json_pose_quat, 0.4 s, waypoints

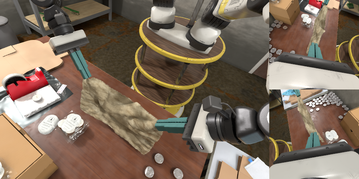R 745 -81 214, 11 66 -74, 99 -16 0, 1. L 739 229 212, 6 -67 -74, -99 -10 1, 2. Camera 974 244 586, -59 -31 -75, -59 80 13
{"right": {"position": [0.745, -0.081, 0.214], "rotation": [0.233, -0.709, -0.606, -0.274], "gripper": 0.001}, "left": {"position": [0.739, 0.229, 0.212], "rotation": [0.243, 0.693, -0.625, 0.265], "gripper": 0.002}}

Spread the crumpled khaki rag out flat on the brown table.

{"right": {"position": [0.701, -0.083, 0.148], "rotation": [0.234, -0.703, -0.616, -0.268]}, "left": {"position": [0.695, 0.230, 0.146], "rotation": [0.243, 0.686, -0.634, 0.262], "gripper": 0.003}}
